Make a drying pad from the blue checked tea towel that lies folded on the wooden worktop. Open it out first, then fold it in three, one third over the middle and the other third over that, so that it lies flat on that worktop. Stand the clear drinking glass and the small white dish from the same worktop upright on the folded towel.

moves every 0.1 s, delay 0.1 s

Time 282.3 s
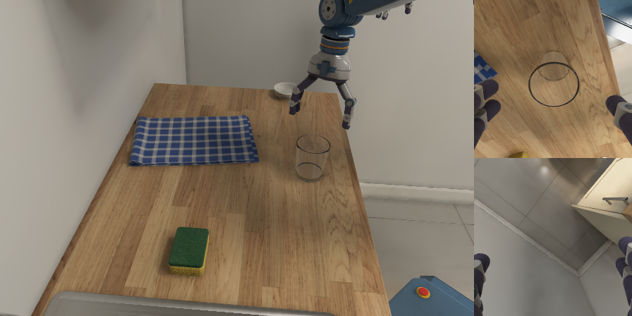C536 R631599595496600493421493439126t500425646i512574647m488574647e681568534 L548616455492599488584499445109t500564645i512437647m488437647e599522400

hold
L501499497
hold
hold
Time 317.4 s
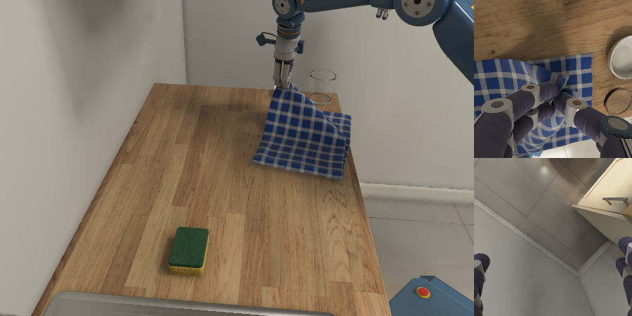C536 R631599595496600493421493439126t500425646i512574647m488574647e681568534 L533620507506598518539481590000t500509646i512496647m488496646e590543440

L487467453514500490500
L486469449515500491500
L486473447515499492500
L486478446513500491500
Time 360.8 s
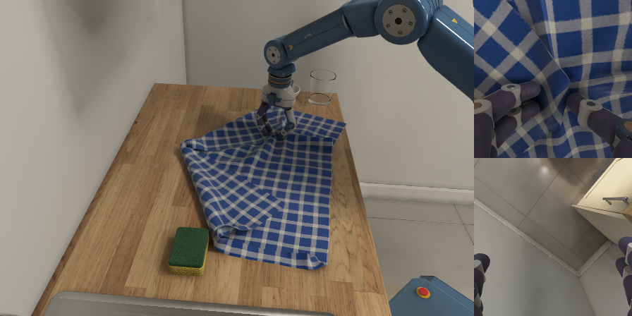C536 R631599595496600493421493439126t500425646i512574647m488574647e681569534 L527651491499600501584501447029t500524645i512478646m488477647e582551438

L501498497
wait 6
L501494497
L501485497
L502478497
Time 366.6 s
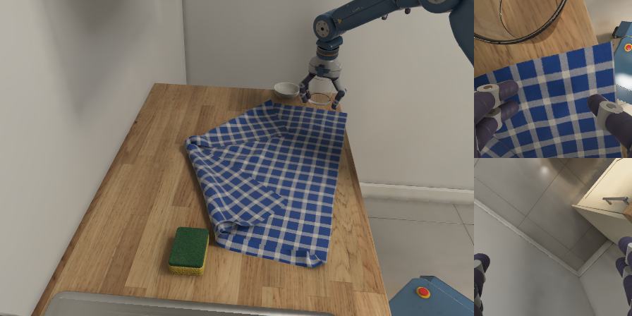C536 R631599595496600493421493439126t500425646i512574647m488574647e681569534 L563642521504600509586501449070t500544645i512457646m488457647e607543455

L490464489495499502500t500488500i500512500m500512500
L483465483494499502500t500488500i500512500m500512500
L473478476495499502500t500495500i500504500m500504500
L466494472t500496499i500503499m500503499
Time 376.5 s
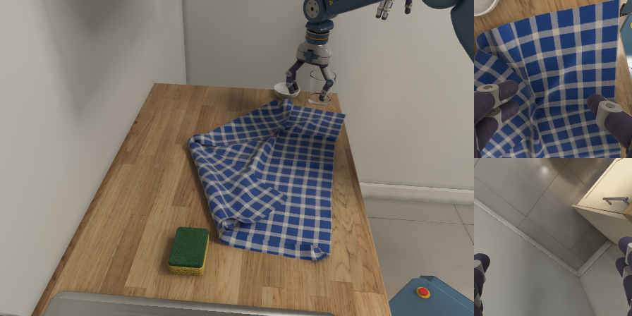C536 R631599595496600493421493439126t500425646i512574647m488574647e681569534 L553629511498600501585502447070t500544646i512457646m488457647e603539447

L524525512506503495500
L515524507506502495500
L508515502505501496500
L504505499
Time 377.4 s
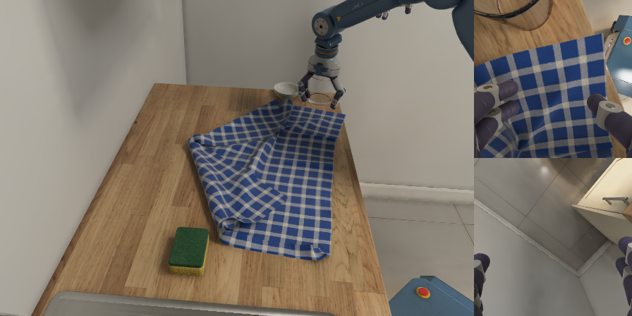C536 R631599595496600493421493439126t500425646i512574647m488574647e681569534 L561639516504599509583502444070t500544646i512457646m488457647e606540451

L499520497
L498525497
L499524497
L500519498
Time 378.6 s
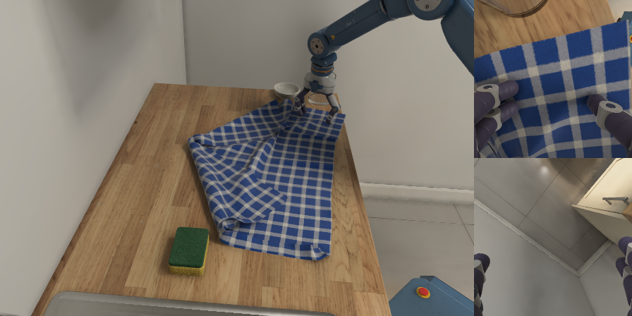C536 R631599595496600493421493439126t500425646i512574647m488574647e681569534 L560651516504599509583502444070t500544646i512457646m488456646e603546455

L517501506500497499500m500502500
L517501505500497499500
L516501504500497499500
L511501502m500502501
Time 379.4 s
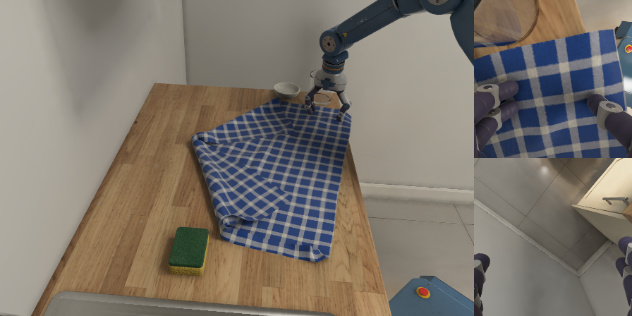C536 R631599595496600493421493439126t500425646i512574647m488574647e681569534 L568651519504599509586501449070t500544646i512457646m488457647e609545457

L503474499m500499500
L503482498
L502493498
hold
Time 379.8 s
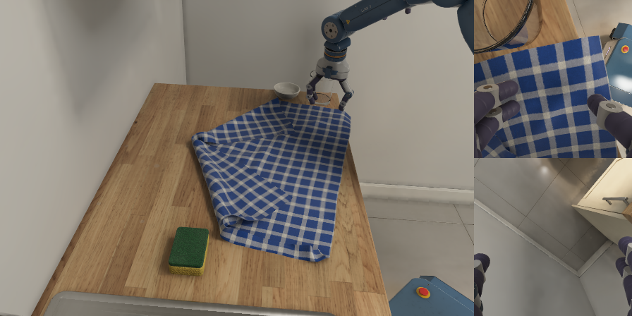C536 R632599595496600493421493439126t500425646i512574647m488574647e681569534 L568642520504599510586502449070t500544646i512457646m488457647e611541455

hold
L500488497498500501500t500494500i500506500m500506499
L497475495496500502500t500488500i500512500m500512499
L489465490495500503500t500488500i500512500m500512500
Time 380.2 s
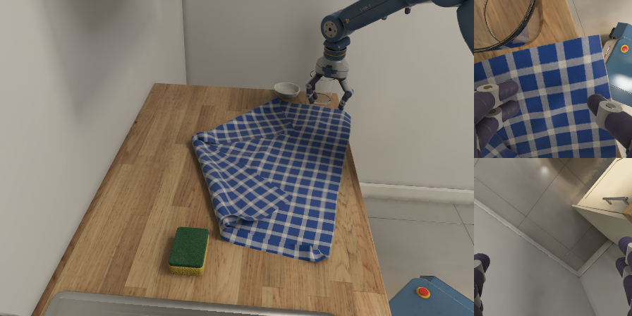C536 R631599595496600493421493439126t500425646i512574647m488574647e681569534 L568641519504600508586501449068t500543646i512458646m488458647e611540455

L481467485494499503500t500488500i500512500m500512500
L471478479495498502500t500497500i500502500m500502500
L465496476t500496500i500504500m500504500
L463511475499499500500t500497499
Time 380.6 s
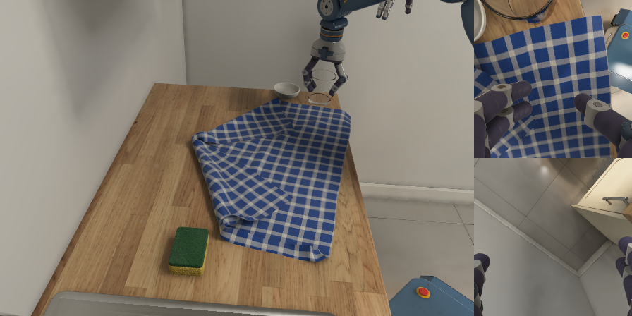C536 R632599595496600493421493439126t500425646i512574647m488574647e681569534 L560628514500600501587501450042t500530646i512471647m488471647e609538450

L465520475t500493498i500506499m500506499
L467524476500499501500t500498500i500501500m500501500
L470524478500498501500t500495499i500503499m500503499
L476521481t500502501i500500501m500499500
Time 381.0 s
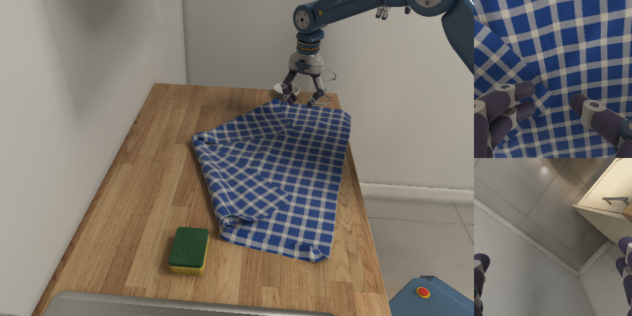C536 R631599595496600493421493439126t500425646i512574647m488574647e681569534 L545635505501600500587500451034t500525645i512474646m488474646e596542445

L482516485
L491508491m500499501
L498502495
hold
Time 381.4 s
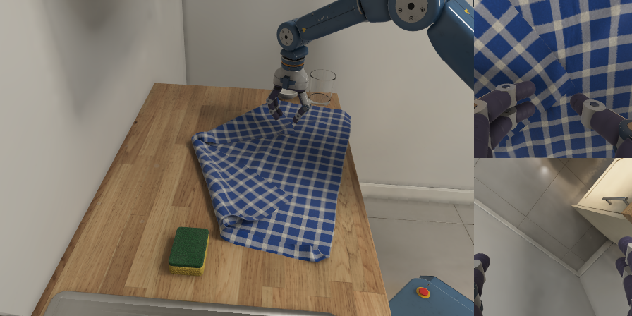C536 R631599595496600493421493439126t500425646i512574647m488574647e681569534 L536643499501600500588500452035t500527645i512474647m488474646e589547443

L502498498
hold
hold
L501509498
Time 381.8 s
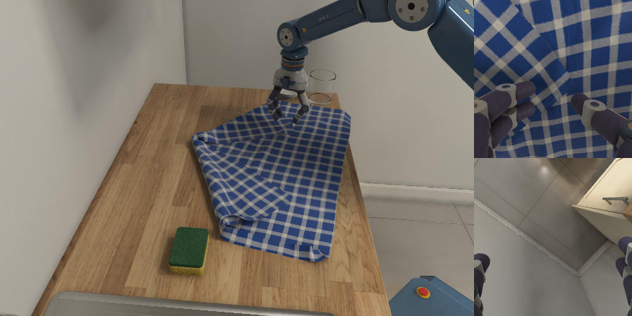C536 R631599595496600493421493439126t500425646i512574647m488574647e681569534 L536643499500600500588500452036t500527645i512474647m488474647e589546443

L501518498
L502520498
L501516498
L501509498
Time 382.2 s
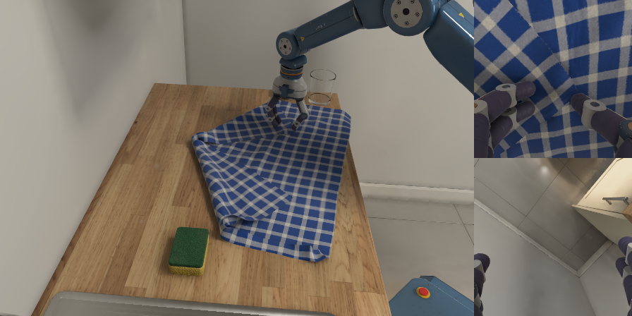C536 R631599595496600493421493439126t500425646i512574647m488574647e681569534 L536649499500600500588500452036t500527645i512474647m488474647e588549444

hold
hold
hold
Lt500495500i500506500m500506500
hold
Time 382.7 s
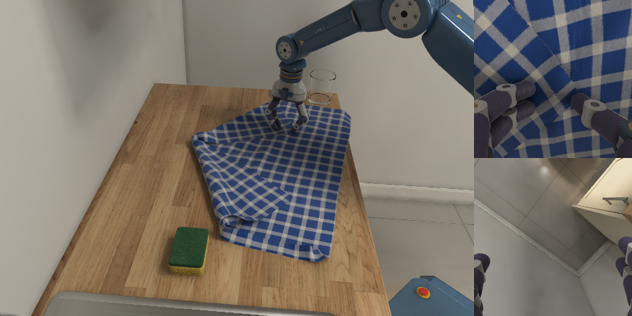C536 R631599595496600493421493439126t500425646i512574647m488574647e681569534 L536651499500600500588500452036t500527645i512474647m488474647e588551445

Lt500495500i500506500
Lt500495500i500506500m500506500
Lt500495500i500506500m500506500
Lt500495500i500506500m500506500
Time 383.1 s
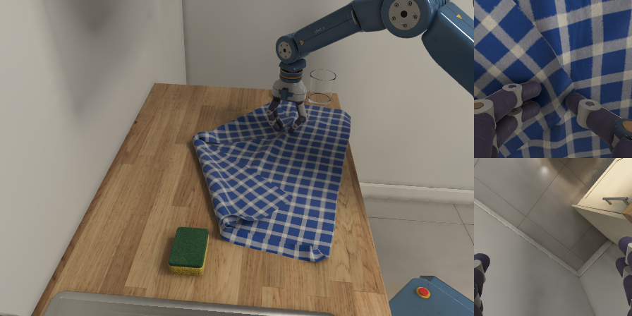C536 R631599595496600493421493439126t500425646i512574647m488574647e681569534 L536651499500600500588500452024t500521645i512481647m488480647e588551445

Lt500495500i500506500m500506500
Lt500495500i500506500m500506500
Lt500495500i500506499m500506499
Lt500495500i500507499m500506499
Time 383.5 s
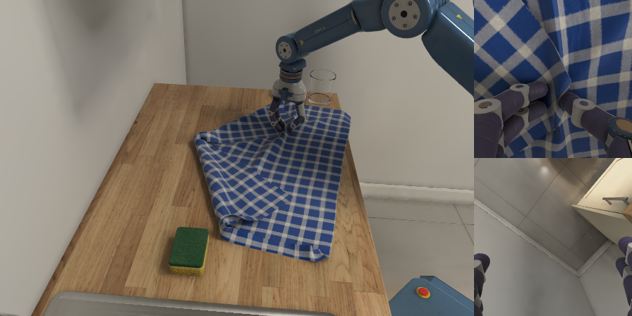C536 R631599595496600493421493439126t500425646i512574647m488574647e681569534 L536651499500600500588500452011t500515646i512487647m488487647e588551445

Lt500495500i500506500m500506500
Lt500495500i500505500m500505500
Lt500494500i500506500m500505500
Lt500496499i500507499m500506499
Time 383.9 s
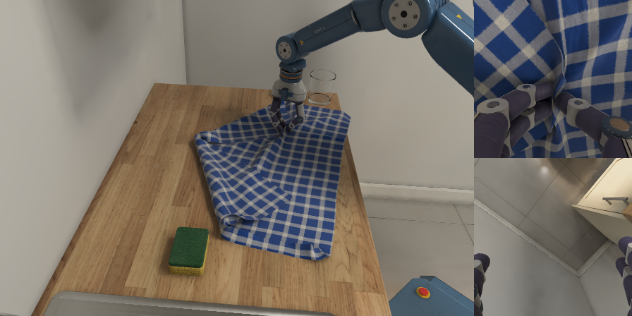C536 R631599595496600493421493439126t500425646i512574647m488574647e681569534 L536651499500600500588500452002t500511646i512493647m488492647e588551445

Lt500498499i500507499m500507499
Lt500494498i500505498m500504498
Lt500489496i500507497m500506497
Lt500485494i500509495m500508496
Lt500485494i500511495m500510496
hold
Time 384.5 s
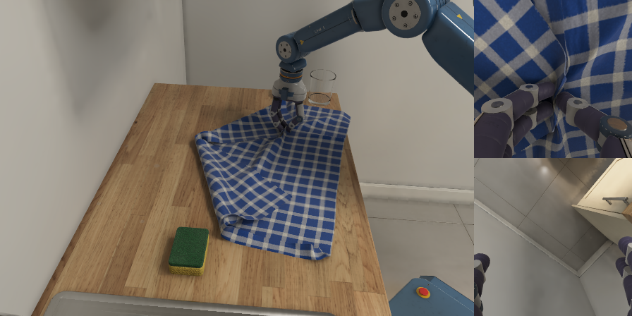C536 R631599595496600493421493439126t500425646i512574647m488574647e681569534 L536651499500600500588500452000t500511647i512494648m488493647e588550445

Li500511495
hold
Lm500510495
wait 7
L501498498
L498490500
L496483502
L497485501
hold
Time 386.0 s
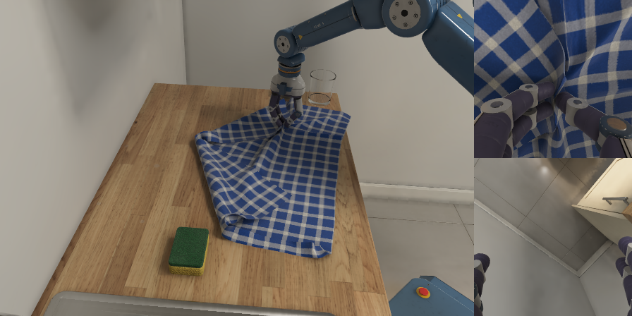C536 R631599595496600493421493439126t500425646i512574647m488574647e681569534 L535647500500600500588500452000t500511647i512494648m488493647e588550444

hold
hold
L505504496
L508508494
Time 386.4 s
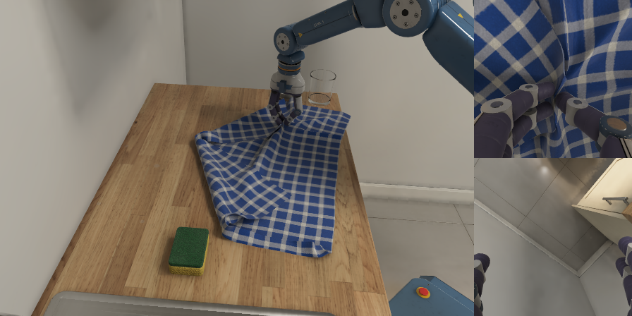C536 R631599595496600493421493439126t500425646i512574647m488574647e681569534 L534646500500600500588500452000t500511647i512494648m488493647e588550444

L509509493
L508507494
L506504495
hold
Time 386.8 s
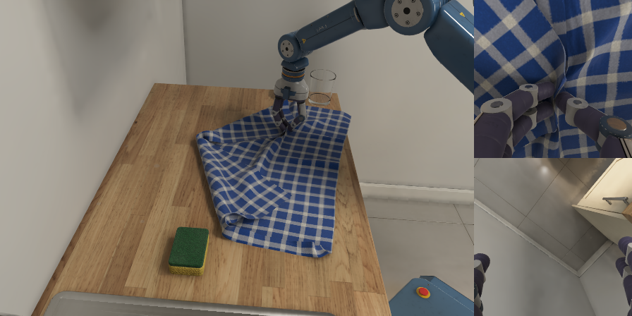C536 R631599595496600493421493439126t500425646i512574647m488574647e681569534 L537650499500600500588500452000t500511647i512494648m488493647e588549444

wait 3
Lt500488494i500509495m500508496
Lt500497497i500499498m500499498
Lt500507498i500489498m500489499
Lt500511499i500486499m500486500
Lt500512500i500486500m500487500
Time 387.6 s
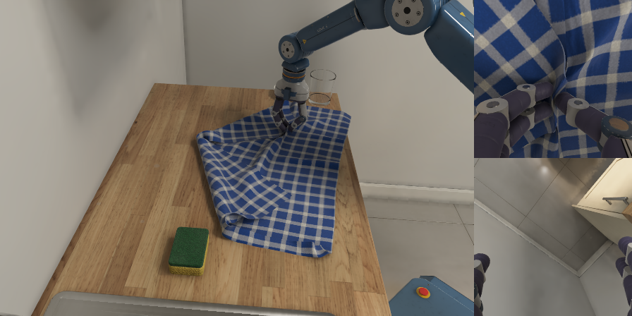C536 R631599595496600493421493439126t500425646i512574647m488574647e681569534 L538650499500600500588500452003t500512645i512491647m488491646e589549444

Lt500507500i500492500m500493500
Lt500502500i500497500
hold
hold
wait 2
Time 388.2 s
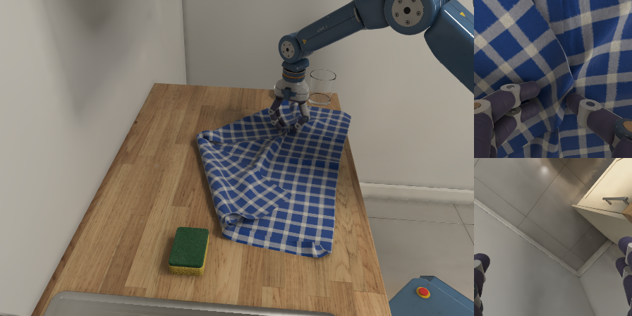C536 R631599595496600493421493439126t500425646i512574647m488574647e681569534 L538650499500600500588500452026t500522645i512479646m488479646e589549444

hold
L502494497
L502485497
L506481496
L512483493
L517487490
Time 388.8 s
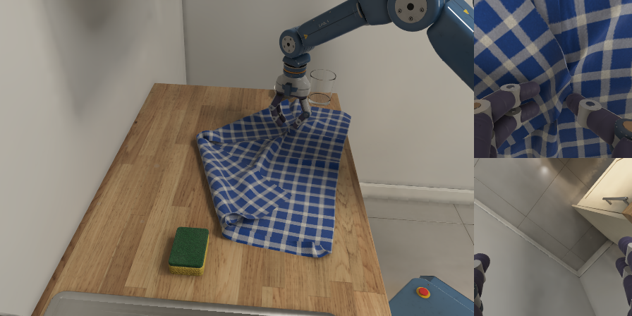C536 R631599595496600493421493439126t500425646i512574647m488574647e681569534 L538646498500600500588500452026t500522645i512479646m488479646e590546443

L518491489
L515495490
L508497494
hold
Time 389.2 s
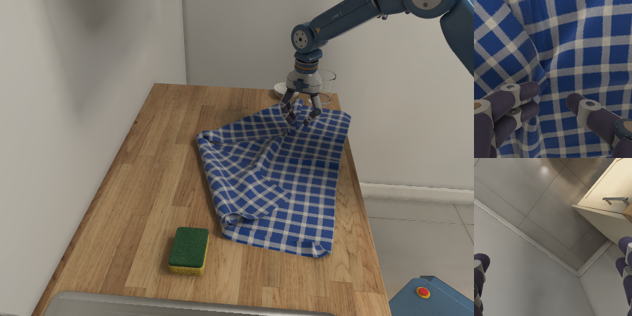C536 R631599595496600493421493439126t500425646i512574647m488574647e681569534 L545642495500600501588501452026t500522645i512479646m488479646e594539440

hold
hold
L501505497503500500500
L502511495507500501500
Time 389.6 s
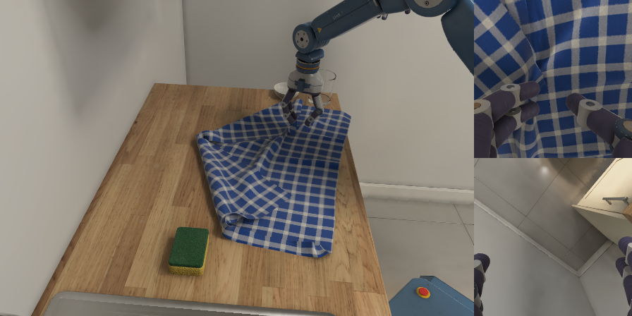C536 R631599595496600493421493439126t500425646i512574647m488574647e681569534 L545642495500600500588500452026t500522645i512479646m488479646e594539440

L502515494509500501500
L501515494509500501500
L501515495507500501500
L501512497
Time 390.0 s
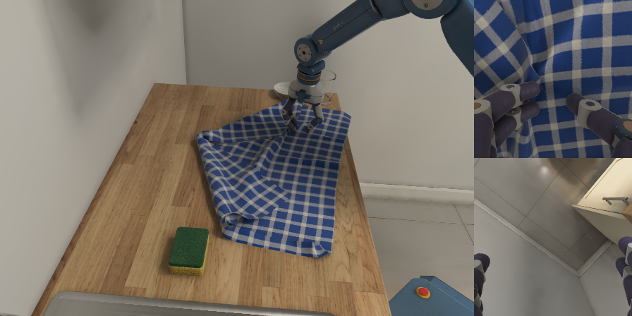C536 R631599595496600493421493439126t500425646i512574647m488574647e681569534 L546648494499599511588506452026t500522645i512479646m488479646e591539436

L501506498
L501501498
hold
hold
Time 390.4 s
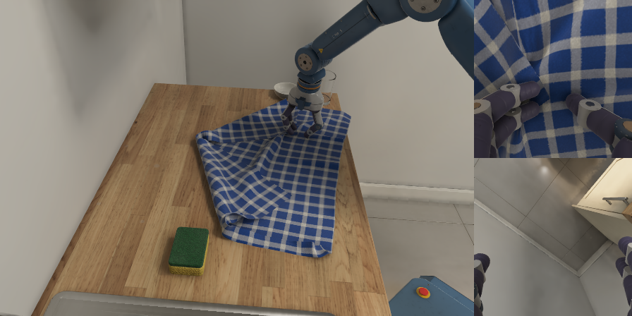C536 R632599595496600493421493439126t500425646i512574647m488574647e681569534 L546651493499599514588508453025t500521645i512479646m488479646e590539435

L502501498t500508500i500494500m500493500
L503501497t500522500i500482500m500482500
L504501496t500526500m500481500
L504501496t500525500i500488500m500483500
L505501496t500519500m500494500
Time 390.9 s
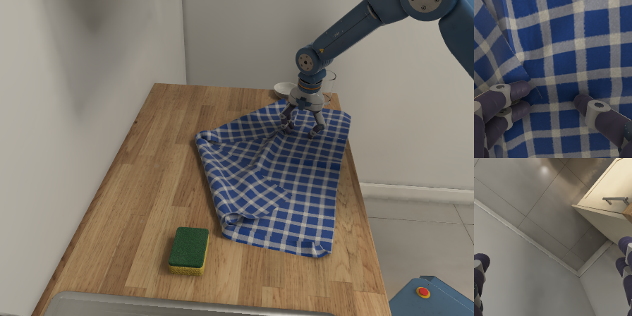C536 R631599595496600493421493439126t500425646i512574647m488574647e681569534 L546651493498599514588508453051t500534644i512466647m488466646e590539435

L505502496t500513500m500499500
L505502496t500505501i500501500
L505502495t500493501i500504500m500504500
L505502495t500487500i500507499m500507499
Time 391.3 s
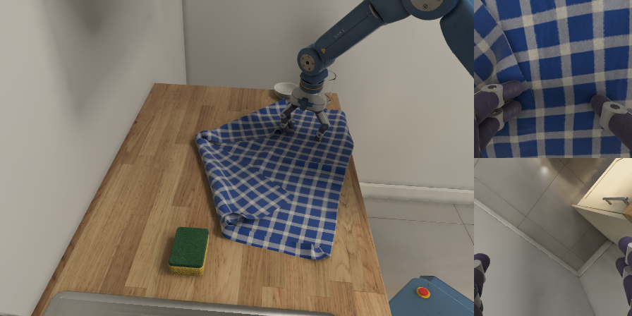C536 R631599595496600493421493439126t500425646i512574647m488574647e681569534 L547651493499599514588508453069t500547644i512462646m488459646e591538434

L504502496t500487499i500508499m500507499
L503502497501500501500t500489499i500507499m500506499
L502501497t500502501i500494501m500496501
L502501497
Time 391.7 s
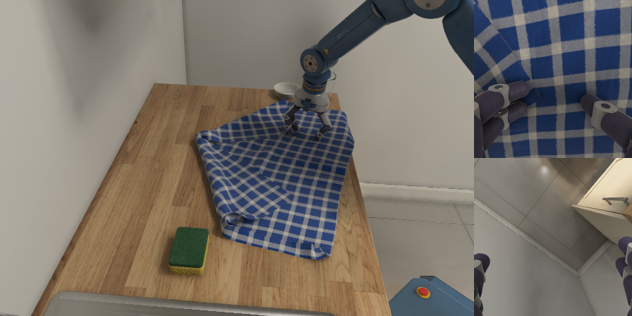C536 R632599595496600493421493439126t500425646i512574647m488574647e681569534 L549651492499599514588507453051t500536644i512469646m488466646e591538434

Lt500506502i500492501
Lt500507502
Lt500508502
hold
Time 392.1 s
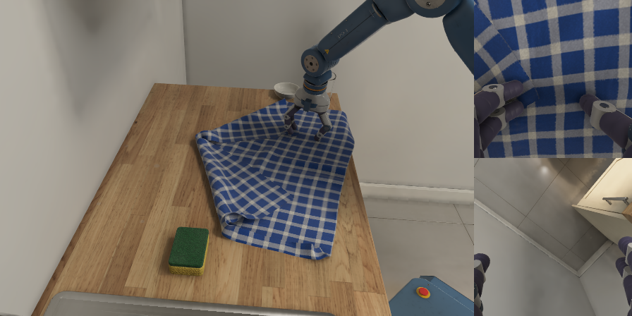C536 R631599595496600493421493439126t500425646i512574647m488574647e681569534 L549651491499599515588508453057t500536645i512462647m488462647e591537433

Lt500509501
hold
Lt500509501
Lt500509501
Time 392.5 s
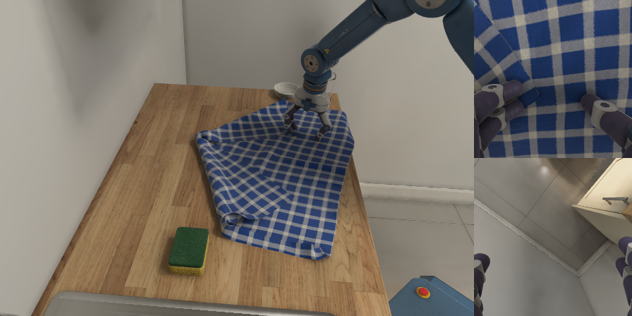C536 R631599595496600493421493439126t500425646i512574647m488574647e681569534 L549651492499599515588508453059t500538646i512461647m488461647e591537433

Lt500509501
Lt500509500
Lt500509500
Lt500509500
hold
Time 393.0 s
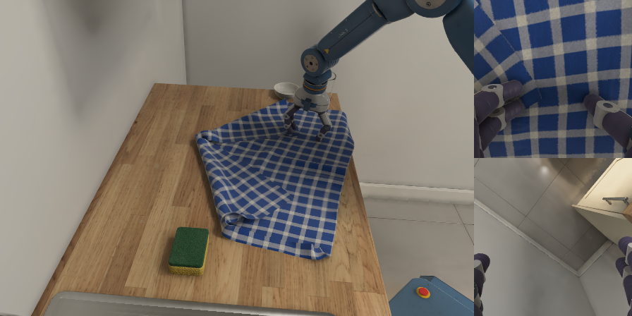C536 R631599595496600493421493439126t500425646i512574647m488574647e681569534 L549651492499599515588508453063t500541645i512461647m488461647e591537433

hold
L501497498499500500500t500506500
L498490499
L492485503497500501500t500500501
L487486505495500501500t500495500
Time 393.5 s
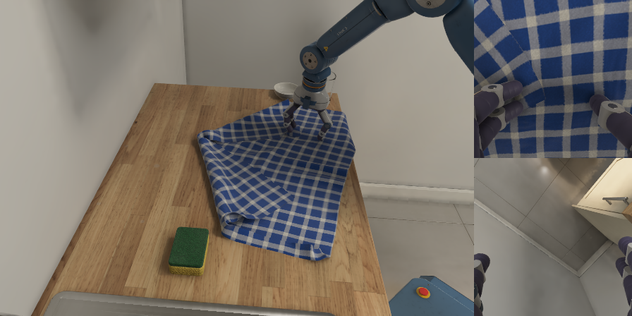C536 R631599595496600493421493439126t500425646i512574647m488574647e681569534 L548649492499599513588507452068t500547646i512461647m488461647e592537433

L484491507494500500500t500494500
L482493507494499500500
L482493507494499500500
L484493506494500500500
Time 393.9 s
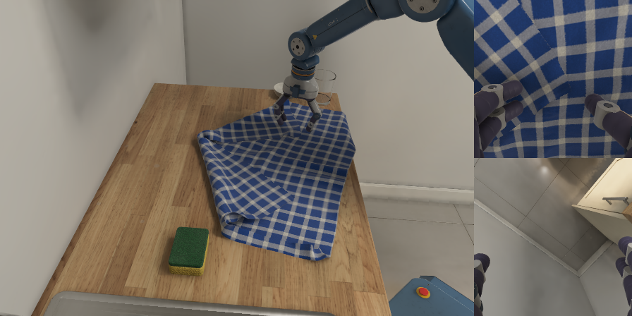C536 R631599595496600493421493439126t500425646i512574647m488574647e681569534 L541645495499600505588503453063t500541646i512461647m488461647e591541438

L490494504496500500500t500499500
L497497500
hold
hold
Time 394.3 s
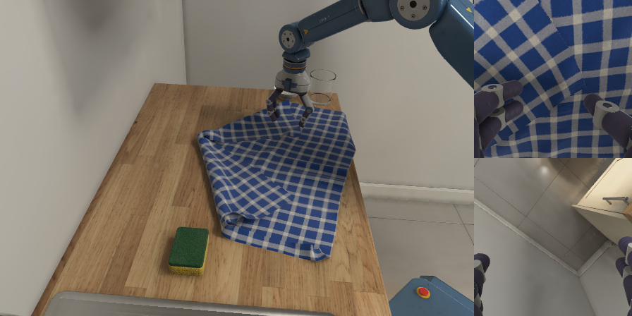C536 R631599595496600493421493439126t500425646i512574647m488574647e681569534 L537643497500600500588500452062t500541646i512461647m488461647e590545442

hold
hold
L502501497500503500500t500495500i500505500m500505500
L503504496500507500500t500488500i500512500m500512500
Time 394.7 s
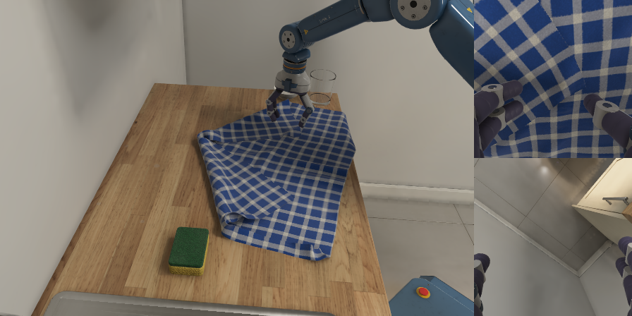C536 R631599595496600493421493439126t500425646i512574647m488574647e681568534 L537644497500600500588500452062t500540646i512461647m488461647e590545441

L504506495500509500500t500488500i500512500m500512500
L504506495500509500500t500497499i500502499m500502499
L504506495500508500500t500493498i500506499m500505499
L504506496500507500500t500497500i500502500m500502500
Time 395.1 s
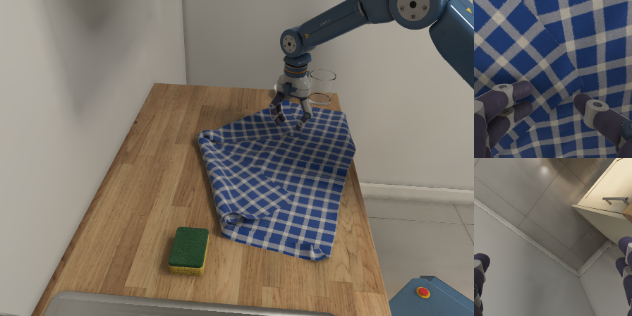C536 R631599595496600493421493439126t500425646i512574647m488574647e681568534 L538646496500600500581500442042t500530645i512471646m488471646e589545441

L504506496500505500500t500494499i500505499m500505499
L503506497500503500500t500492499i500506499m500507499
L502507497t500501500i500500501m500501500
L501506498t500503501
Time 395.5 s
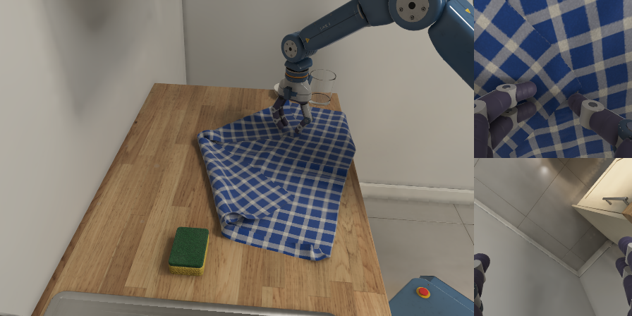C536 R631599595496600493421493439126t500425646i512574647m488574647e681569534 L539649495500600500577500436029t500523644i512476646m488477646e589546442

L501504498i500498501m500497501
Li500499500
hold
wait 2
Lt500495500i500505500m500505500
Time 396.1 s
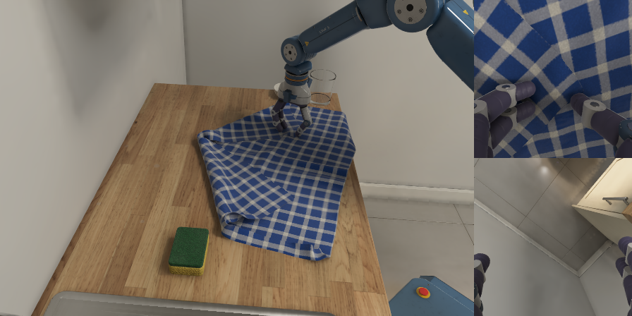C536 R631599595496600493421493439126t500425646i512574647m488574647e681569534 L539651495500600500577500436035t500527645i512474647m488474646e589547442

hold
Li500505500
Lt500495500i500505500m500505500
Li500505500m500505500
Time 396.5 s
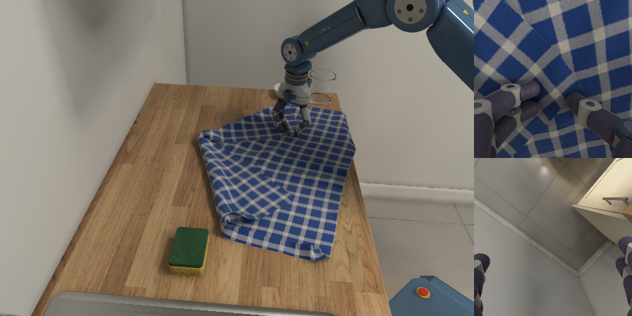C536 R631599595496600493421493439126t500425646i512574647m488574647e681569534 L539651496500600500577500436026t500522645i512479647m488479646e589547442

Lt500495500i500505500m500505500
Lt500495500i500506500m500505500
Li500506500m500505500
Lt500495500i500506500m500505500
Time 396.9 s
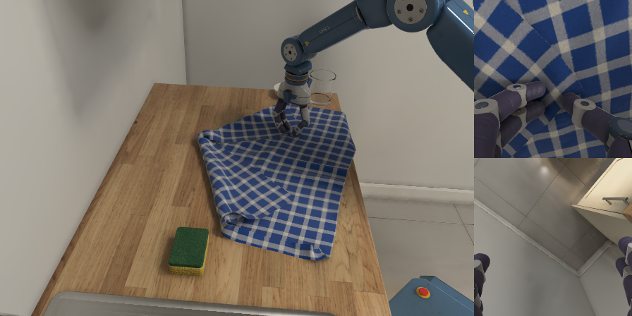C536 R631599595496600493421493439126t500425646i512574647m488574647e681569534 L539651496500600500577500436014t500516645i512485647m488485647e589547442

Lt500496500i500506500m500505500
Lt500495500i500506500m500505500
Lt500495500i500506500m500505500
Lt500495500i500506500m500505500
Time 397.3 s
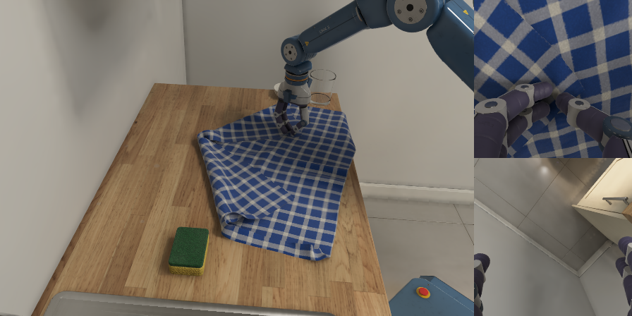C536 R631599595496600493421493439126t500425646i512574647m488574647e681569534 L539651496500600500577500436002t500511645i512492647m488490647e589547442

Lt500495500i500506499m500505500
Lt500495500i500506499m500505500
Lt500495500m500505500
Lt500497500i500501500m500503500
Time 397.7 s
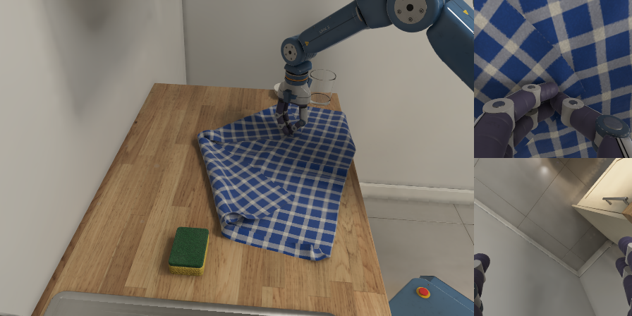C536 R631599595496600493421493439126t500425646i512574647m488574647e681569534 L539651496500600500577500436000t500506646i512497647m488495647e589547442

Lt500495498i500505498m500504498
Lt500491496i500508497m500507497
Lt500489495i500510496m500509496
Lt500490495
hold
Li500509496
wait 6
L501498498
hold
hold
L501497498
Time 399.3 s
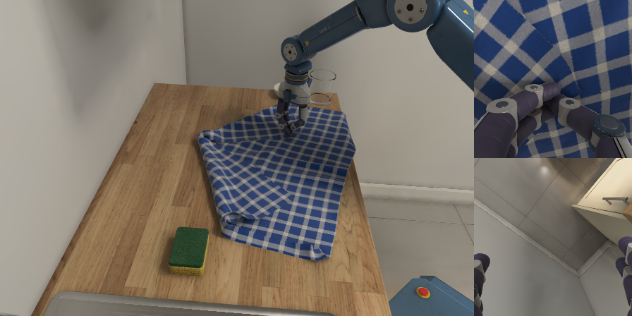C536 R631599595496600493421493439126t500425646i512574647m488574647e681569534 L539651496500600500577500436000t500503645i512499647m488498646e589547442

L498489500
L496482502
L497485501
hold
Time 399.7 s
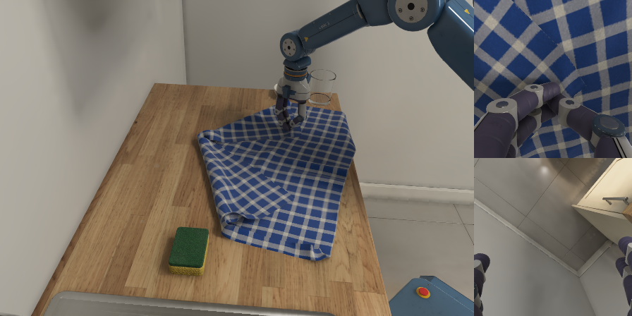C536 R631599595496600493421493439126t500425646i512574647m488574647e681569534 L538647496500600500577500436000t500503645i512499647m488498646e589546442

hold
Lt500502500i500499499m500498500
Li500497499
Lm500498500
Li500499500
